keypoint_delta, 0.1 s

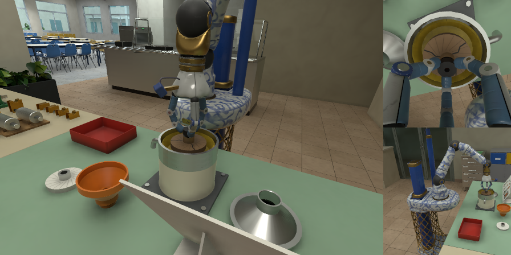R 2 222 471, -1 100 -1, -25 1 97, 25, tips 0 -20 145, 17 11 146, -19 9 145. Base. Camera 400, 2 42 91, 100 -4 0

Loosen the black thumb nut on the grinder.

R500499500510501522491501478t500521489i474483482m528486482 B500500500
